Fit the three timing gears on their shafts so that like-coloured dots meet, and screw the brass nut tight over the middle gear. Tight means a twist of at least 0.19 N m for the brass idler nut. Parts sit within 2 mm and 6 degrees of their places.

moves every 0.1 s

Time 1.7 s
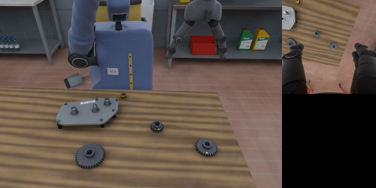C538 R547580415500600500600500509153t500408677i515590678m485590678e457515482

R500499501
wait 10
Re497496506
Re494494511
Re493494510
Re492495506
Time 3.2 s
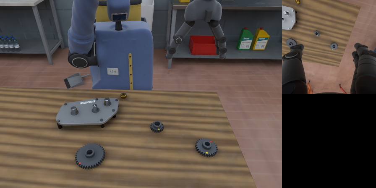C538 R547580415499600500600501509153t500408677i515590678m485590678e455513486

Re491495505
Re491495505
R500499502
hold
hold
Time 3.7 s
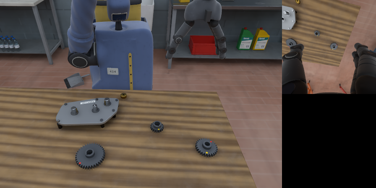C538 R547580415500600500600500509153t500408677i515590678m485590678e452511489

hold
B499503499
B495510496
B489521491
B484532486
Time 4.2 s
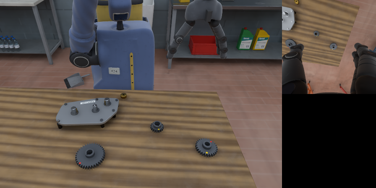C538 R549580416500600500600500508153t500408677i515590678m485590678e455510491

B480542483
B476549480
B473555477
B472558476
B472558476
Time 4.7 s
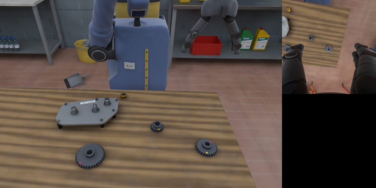C538 R563580425500600500600500501153t500408677i515590678m485590678e476510507

B473556477
B475552479
B478545482
B482536485
B488526489
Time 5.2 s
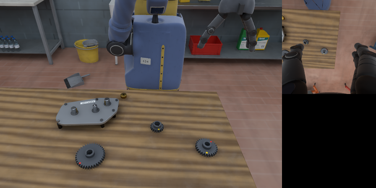C538 R580580433500600500600500493153t500408677i515590678m485590678e498511521

B493514494
hold
hold
hold
hold
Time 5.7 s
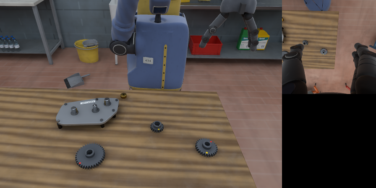C538 R581580434500600500600500492153t500408677i515590678m485590678e501511522

R494502499500495500500t500504500i500496500m500496500
R484507494500489500500t500512500i500488500m500488500
R469513487500480500500t500511500m500489500
R459519483500472500500t500510499i500490499m500490499
R450523480500467500500t500507499i500489499m500490499
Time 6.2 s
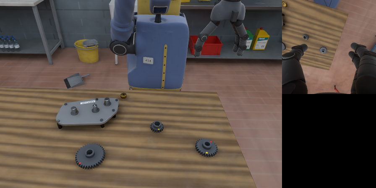C538 R572584429500600501599500514136t500420677i515578678m485578679e490509520

R446525478499463500500t500506500i500489500m500489500
R445525477499462500500t500506500i500488500m500488500
R445525477499462500500t500507500i500487500m500488500
R445526477499462500500t500508500i500488500m500488500e478498501
R446526477499463500500t500508500i500488500m500488500e484499501
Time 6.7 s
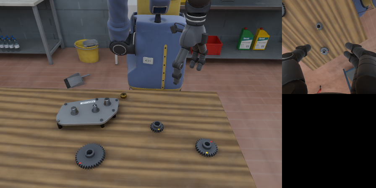C538 R540600415500600500561500579104t500432677i515558678m485559678e474507520

R450524479499465500500t500508500i500488499m500488500e489500499
R454522481499468500500t500509500i500488494m500488495e489502494
R456520482499470500500t500510500i500488488m500488489e481506486
R456520481499470500500t500510500i500487484m500487483e473510478
R455521481499469501500t500510499i500496492m500493490e469512474
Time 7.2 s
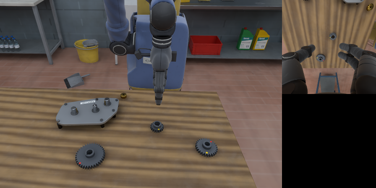C538 R514613403501600500505500600069t500446677i515537666m485538667e463509515

R455521481499469501500t500511491i500496494m500496493e468514473
R456521481499469501500t500512486e469516473
R455522480499468501500t500512485e469518473
R453522480499467501500t500508496i500497499m500497499e468520473
R452522480499467501500t500496504i500499500m500499500e468522474
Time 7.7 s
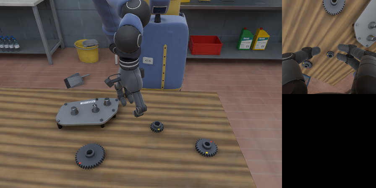C538 R489625392501600500447500585046t500465661i515533660m485533660e444518502

R452522480499467501500t500499500i500501500e469523474
R453522480499467502500t500503497i500498500m500498500e470525474
R452523479499466502500t500511495i500494498m500493498e471526474
R452524479500466501500t500501497i500499500m500501500e472528475
R457524481500471501500t500499498i500503501e475527477
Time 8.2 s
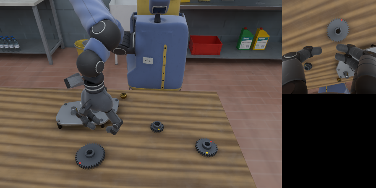C538 R462638380501600500407501537038t500469660i515529659m485529659e427531490

R466525485499476501500i500504501e478525480
R479525491499484501500t500499499e480523483
R490524496499492501500e480523484
R497520499e481523485
R500515500e483522487
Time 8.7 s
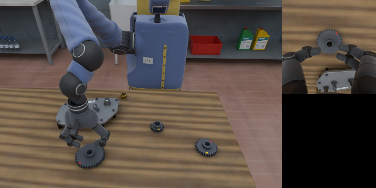C538 R451652375500600500401500512045t500466659i515533660m485533660e416542482

R501509501e487518489
R501504501e492513492
R502500501e496508494
hold
hold
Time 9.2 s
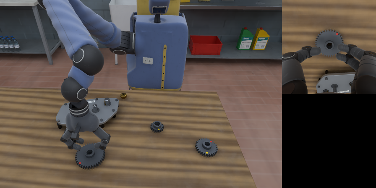C538 R451655375500600500401500512045t500466659i515533660m485533660e411547480

hold
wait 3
R502497502500499500500
hold
hold
hold
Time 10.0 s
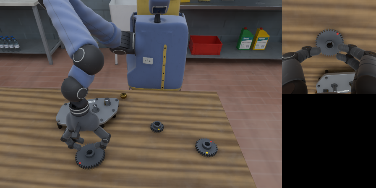C538 R451655375500600500401500512045t500466659i515533660m485533660e412547480

R501504501t500502500e497508494
R501509501t500504499i500498499m500498500e492514491
R501514500t500502500i500498500e489519489
R500515500t500503499i500498499e491517489
R501515500t500499500i500499500
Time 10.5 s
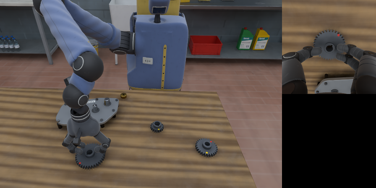C538 R451662375500600500401500512039t500469658i515531659m485531660e408552477

R501512501t500499500
R501510502
R501506501
hold
hold
R501498501
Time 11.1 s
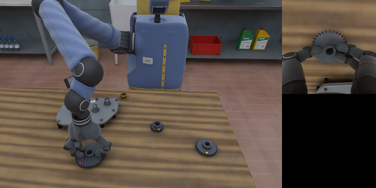C538 R451666375500600500401500511041t500468658i515531660m485531660e406555476

hold
hold
R501499501
R501500501
hold
Ri500500501m500500501
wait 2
Rt500508500i500492500m500492500
Rt500512500i500488500m500488500
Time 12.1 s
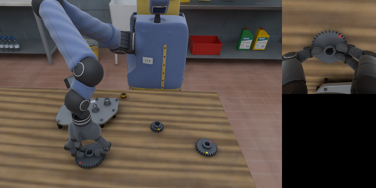C538 R451666375500600500401500511032t500472658i515527660m485527660e406555475

Rt500511500i500488500m500488500
Rt500499499i500499499m500500499
Rt500505495i500494496m500496496
Rt500512492i500489494m500491494
Rt500515492i500487494m500489495
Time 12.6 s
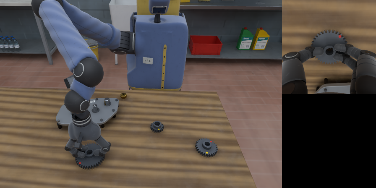C538 R451666375500600500401500512027t500474657i515524659m485523659e406555475

Rt500516492i500485494m500487495
Rt500514494i500486495m500488496
Rt500516493i500484494m500487495
hold
Rt500516492
R501498500i500484493
R501497500
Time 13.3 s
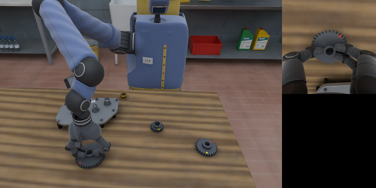C538 R451666375499600500401499511026t500475658i515524660m485522660e407555475

R501494501
R501490501
R501485501
R501480501
R502476501
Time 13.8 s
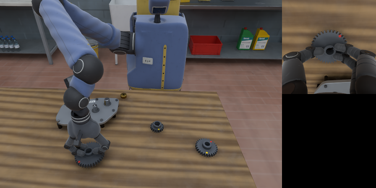C538 R451662374500600500401500512025t500476658i515524661m485522660e407553477

R502471502500502500500
R500470503500505500500
R499471505500509500500
R497474508500515501500t500515492i500483491m500486492
R496476511500521501500
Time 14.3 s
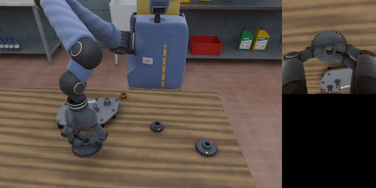C538 R450649376500600500403500525025t500476658i515524661m485522660e408548480

R495479514500527501500
R493483516501532501500e490501506
R493487518501535500500e494494510
R492491519501537500500e493494512
R492493520501539501500e492496512
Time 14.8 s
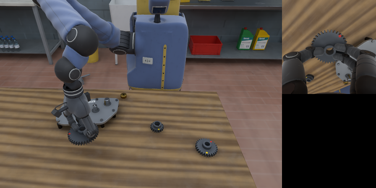C538 R446643385500600501435499576025t500475658i515524661m485522660e402546487

R492495520501540501500e491496512
R492495520501540500500e487500511
R491495520501540500500e488499513
R491496520501541500500e489498513
R492496520501541501500e485503511
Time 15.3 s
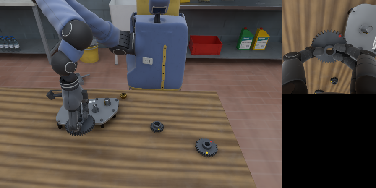C538 R440643395500600502505498600025t500475658i515524661m485522660e395545495

R492495520501540500500e481507510
R491496520501540500500e486500514
R491496520501540500500e487499516
R492495520501540500500e482506514
R492495520501540499500e477512513
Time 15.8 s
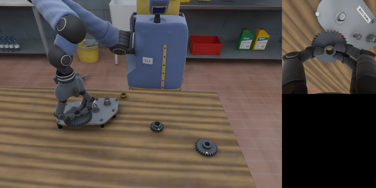C538 R435643405502600502572497569025t500476658i515524661m485522660e385546504

R491496520501540499500e483504517
R491496520501540499500e486500520
R493495521501540499500e483504518
R492495521500541499500e479511516
R491495520500540500500e478513516
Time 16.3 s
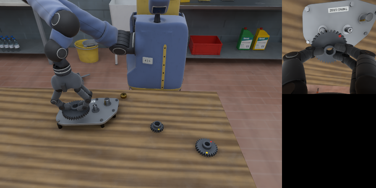C538 R431643415505600500600495508025t500475658i515524661m485522660e374549514

R491496519500539499500e480513515
R493496518500537499500t500515493i500483490e482512514
R494496517501533499500e484511513
R495497515501528499500e487510510
R495500513500524500500e488510508
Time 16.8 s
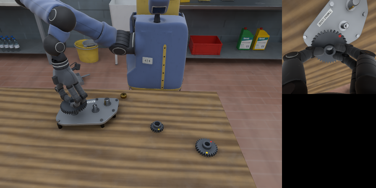C538 R425643424505600497580494440025t500475658i515524661m485522660e364555522

R497502510500518500500e490509506
R498501506500511500500e493507504
R500498504500506500500e497504502
R501496502e499502501
Re499501500
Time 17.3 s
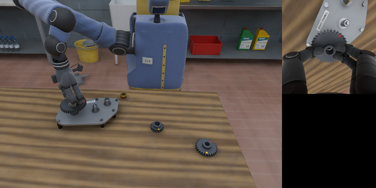C538 R424645427504600496566494425025t500475658i515524661m485522660e362558524

hold
hold
hold
R501497501
R500498500500500501500
R499500500500500502500
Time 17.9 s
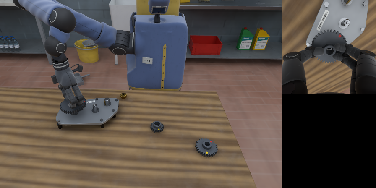C538 R423646427504600496566494425025t500475658i515524661m485522660e362558524

R500500500501499502500
R500500500
R501501500500500501500
R501502501
R501501502
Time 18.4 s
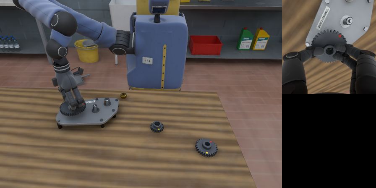C538 R423649427501600496567497426025t500475658i515524661m485522660e362558522

R501501501
R501501501
R501501501
R502501501e498503500
R502502501e498503500
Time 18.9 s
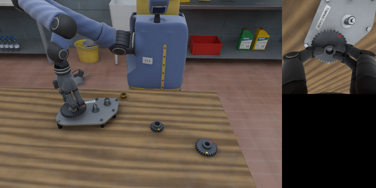C538 R423652427501600496567497426025t500475658i515524661m485522660e362560521

R501501501e498503499
R501501501e497504499
R501501501e497504499
R501501501e497504499
R501501501e497504500
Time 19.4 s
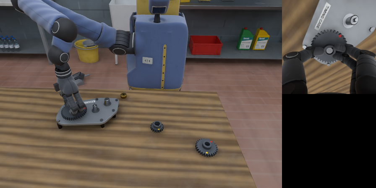C538 R423655427501600496567497426025t500475658i515524661m485522660e361561521

R501500501e498504500
Re498503500
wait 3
R501500501t500507497i500491495m500493496
Rt500499500i500499500m500499500
R501498501t500498500i500501500m500502500
Rt500497500i500503500m500503500
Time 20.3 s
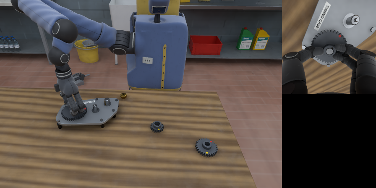C538 R423656427501600496567497426029t500473658i515525661m485523660e361561521

R501497501t500497500i500504500m500504500
R501495501t500493500i500508499m500509500
R501487501m500509500
R502479500e505491504
R509475499500499500500i500501500e510486501
